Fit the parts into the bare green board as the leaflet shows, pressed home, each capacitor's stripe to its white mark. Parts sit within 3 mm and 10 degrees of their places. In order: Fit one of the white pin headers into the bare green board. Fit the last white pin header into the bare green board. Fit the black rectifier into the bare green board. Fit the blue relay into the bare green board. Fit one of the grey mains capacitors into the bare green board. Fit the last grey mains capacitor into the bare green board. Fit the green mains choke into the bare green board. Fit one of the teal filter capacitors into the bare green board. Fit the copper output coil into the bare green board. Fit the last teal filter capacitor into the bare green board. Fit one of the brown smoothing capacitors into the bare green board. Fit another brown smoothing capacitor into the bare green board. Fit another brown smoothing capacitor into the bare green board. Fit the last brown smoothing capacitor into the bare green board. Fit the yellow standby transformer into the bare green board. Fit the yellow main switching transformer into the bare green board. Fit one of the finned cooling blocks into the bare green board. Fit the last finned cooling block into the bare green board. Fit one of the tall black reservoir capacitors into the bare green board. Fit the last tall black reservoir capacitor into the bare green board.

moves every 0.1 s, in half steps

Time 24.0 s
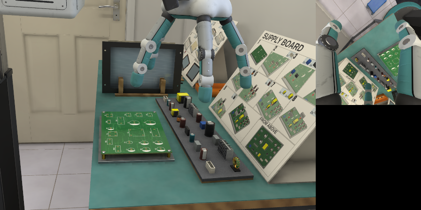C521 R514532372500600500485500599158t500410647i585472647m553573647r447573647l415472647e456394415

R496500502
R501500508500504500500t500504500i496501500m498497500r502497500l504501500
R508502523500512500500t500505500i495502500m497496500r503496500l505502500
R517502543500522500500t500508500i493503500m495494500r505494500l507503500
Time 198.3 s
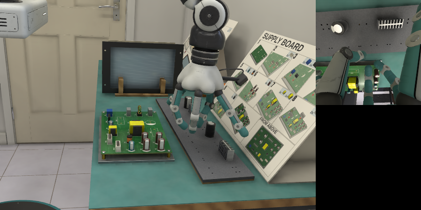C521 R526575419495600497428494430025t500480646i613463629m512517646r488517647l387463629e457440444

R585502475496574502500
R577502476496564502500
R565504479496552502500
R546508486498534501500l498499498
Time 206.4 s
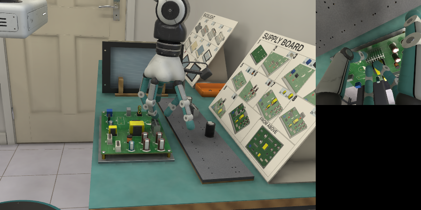C521 R506575435495600498407495463023t500482646i601467639m510517646r490517645l407470643e449428451

R525492537503418501500i510497492r499500501l485495490
R522498534504416500500i507498494l488496491
R520500530504416500500i505498496r499500500l492497493
R520500530503416501500l495498495
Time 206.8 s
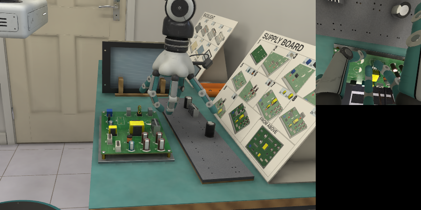C521 R512573443496600497453496412025t500479646i612464630m512517647r488517646l390464631e450429455

R520502530503416501500l497499497
R519502529503416503500
R519500527503416503500i502500498
R519500529501416502500
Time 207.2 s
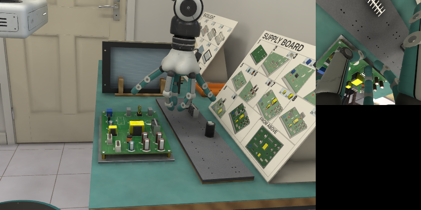C521 R517574449496600497514497401025t500479646i611464631m512517647r488517646l388464629e453430459

R519500529501418502500
R519502529501418502500i503499497
R519502527501416502500
R519500529499416503500
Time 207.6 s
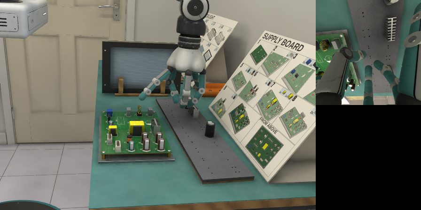C521 R522574455497600494569498428025t500479646i612464631m512517647r488517646l388464629e454432463

R520500530499416503500
R521500532499416503500
R521502532499416503500
R525504535499416503500
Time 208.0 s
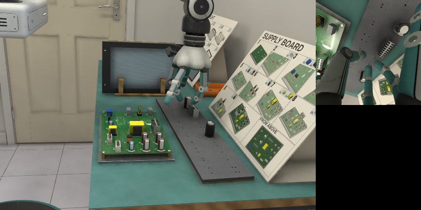C521 R526574461499600492597499474025t500479646i612464630m512517647r488517646l388464629e456434467

R525508535498420501500
R519516529498442501500
R514522520500466500500
R504518509500484500500
